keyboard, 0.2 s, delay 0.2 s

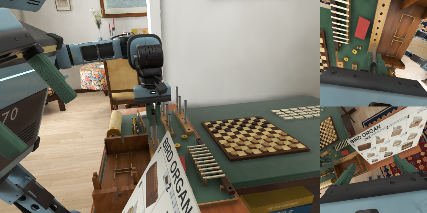R -144 89 227, 50 87 7, -5 11 -99, 110. L -34 284 610, 0 100 0, -99 0 -14, 15. Base. Camera 453, -2 36 93, 100 5 0

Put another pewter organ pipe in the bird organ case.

L> z13
